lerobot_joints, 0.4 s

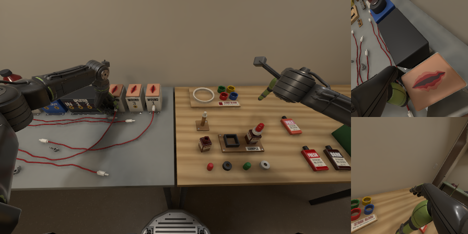R joints 71 65 -70 119 23 -91 103, 537 -367 225, 46 -9 -88, 56 -74 37, 96, tips 15 -12 123, 21 106 124, 4 106 125, -13 107 122, -28 104 102. L joints 86 34 -104 57 86 -78 118, 600 302 48, 5 -44 -90, 4 -90 44, 8, tips 13 -38 123, 22 -61 126, 4 -61 127, -13 -56 123, -27 -54 109. Torso joints 460. Base. Head 0 50. Camera 97 0 575, 64 0 -76, 0 -100 0
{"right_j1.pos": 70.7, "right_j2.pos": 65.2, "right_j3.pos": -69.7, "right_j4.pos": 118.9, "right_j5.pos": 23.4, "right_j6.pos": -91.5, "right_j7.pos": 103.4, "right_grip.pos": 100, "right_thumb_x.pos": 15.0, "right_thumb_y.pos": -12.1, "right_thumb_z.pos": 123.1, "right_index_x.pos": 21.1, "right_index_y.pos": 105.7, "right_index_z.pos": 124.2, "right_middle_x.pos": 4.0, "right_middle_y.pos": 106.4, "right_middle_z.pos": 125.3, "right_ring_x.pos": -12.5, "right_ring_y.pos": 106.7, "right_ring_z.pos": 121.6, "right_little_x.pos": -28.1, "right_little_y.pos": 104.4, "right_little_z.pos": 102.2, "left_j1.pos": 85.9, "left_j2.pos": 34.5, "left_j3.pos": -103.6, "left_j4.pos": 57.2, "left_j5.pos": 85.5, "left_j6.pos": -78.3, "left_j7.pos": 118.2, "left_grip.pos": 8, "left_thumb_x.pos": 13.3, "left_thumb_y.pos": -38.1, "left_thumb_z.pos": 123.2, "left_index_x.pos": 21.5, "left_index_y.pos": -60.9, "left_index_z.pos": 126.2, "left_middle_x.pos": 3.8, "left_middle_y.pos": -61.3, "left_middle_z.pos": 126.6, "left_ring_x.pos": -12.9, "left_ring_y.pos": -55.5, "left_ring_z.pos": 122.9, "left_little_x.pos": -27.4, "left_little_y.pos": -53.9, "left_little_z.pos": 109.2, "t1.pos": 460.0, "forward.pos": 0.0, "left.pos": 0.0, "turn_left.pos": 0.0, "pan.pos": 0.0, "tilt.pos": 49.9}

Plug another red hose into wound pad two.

{"right_j1.pos": 70.7, "right_j2.pos": 65.0, "right_j3.pos": -69.7, "right_j4.pos": 118.5, "right_j5.pos": 23.3, "right_j6.pos": -91.3, "right_j7.pos": 103.3, "right_grip.pos": 100, "right_thumb_x.pos": 14.9, "right_thumb_y.pos": -12.0, "right_thumb_z.pos": 123.1, "right_index_x.pos": 21.1, "right_index_y.pos": 105.6, "right_index_z.pos": 124.3, "right_middle_x.pos": 3.9, "right_middle_y.pos": 106.3, "right_middle_z.pos": 125.3, "right_ring_x.pos": -12.6, "right_ring_y.pos": 106.7, "right_ring_z.pos": 121.6, "right_little_x.pos": -28.2, "right_little_y.pos": 104.3, "right_little_z.pos": 102.2, "left_j1.pos": 85.3, "left_j2.pos": 30.7, "left_j3.pos": -102.7, "left_j4.pos": 50.0, "left_j5.pos": 86.6, "left_j6.pos": -79.2, "left_j7.pos": 117.1, "left_grip.pos": 0, "left_thumb_x.pos": 21.3, "left_thumb_y.pos": -79.9, "left_thumb_z.pos": 98.3, "left_index_x.pos": 19.2, "left_index_y.pos": -33.5, "left_index_z.pos": 113.7, "left_middle_x.pos": 4.8, "left_middle_y.pos": -43.8, "left_middle_z.pos": 118.3, "left_ring_x.pos": -11.9, "left_ring_y.pos": -46.9, "left_ring_z.pos": 119.0, "left_little_x.pos": -27.0, "left_little_y.pos": -54.3, "left_little_z.pos": 109.2, "t1.pos": 460.0, "forward.pos": -0.1, "left.pos": 0.0, "turn_left.pos": 0.0, "pan.pos": 0.0, "tilt.pos": 49.9}
